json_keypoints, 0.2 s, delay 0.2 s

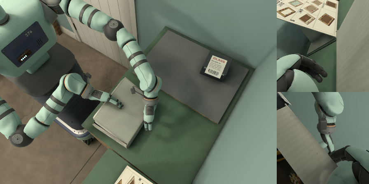R 509 33 101, 40 9 -91, 89 22 41, 76, tips 13 -2 105, 18 87 105, 3 86 105. L 681 64 52, 6 -9 -99, -57 82 -11, 43, tips 12 -11 104, 18 -67 105, 3 -67 105. Base. Camera 836 -151 925, -29 33 -90, 81 58 -5
{"right": {"points": [461.9, 21.9, 211.0, 466.9, 22.3, 81.9, 551.9, 43.3, 120.8], "thumb": [13.1, -2.2, 105.0], "index": [17.7, 87.0, 104.8], "middle": [3.3, 85.6, 104.7]}, "left": {"points": [673.0, 74.3, 170.9, 662.7, 89.8, 48.2, 698.3, 38.3, 54.9], "thumb": [12.4, -11.5, 104.4], "index": [18.0, -67.0, 105.4], "middle": [3.2, -67.2, 105.4]}, "base": [0.0, 0.0, 0.000]}

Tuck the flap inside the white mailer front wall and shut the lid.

{"right": {"points": [480.9, 26.2, 211.9, 483.7, 26.7, 86.2, 552.8, 43.6, 110.2], "thumb": [12.1, 10.8, 106.0], "index": [17.7, 71.0, 107.8], "middle": [3.3, 76.6, 105.7]}, "left": {"points": [673.0, 73.1, 170.0, 661.3, 89.8, 47.2, 699.1, 36.0, 54.1], "thumb": [20.6, -8.1, 104.5], "index": [18.2, -67.2, 105.4], "middle": [3.3, -67.4, 105.5]}}
